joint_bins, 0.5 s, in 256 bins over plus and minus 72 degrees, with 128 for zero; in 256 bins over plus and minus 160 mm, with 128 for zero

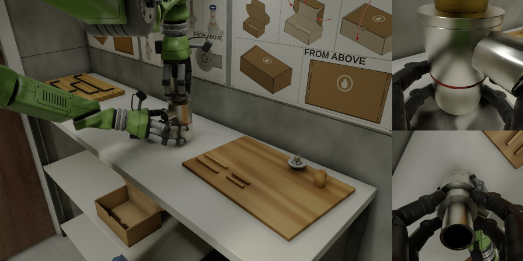R joints -17 21 34 42 139 119 -43, 586 -43 139, 0 0 -100, -94 -33 0, 31, tips 19 -23 146, 18 24 146, -18 24 146, -18 -23 146. L joints -8 10 11 33 119 -50 -23, 585 -41 32, 61 -75 -27, -78 -63 0, 56, tips 18 37 146, 18 -35 146, -18 -36 146, -18 38 146. Torso joints 848. Base. Camera -93 -475 426, 78 44 -45, 48 -88 -3

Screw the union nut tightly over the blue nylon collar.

128 132 116 138 125 133 225 33 128 128 128 128 128 128 128 128 128 128 128 128 128 128 128 128 128 128 128 83 128 128 128 128 128 128 128 128 128 128 128 128 128 128 128 128
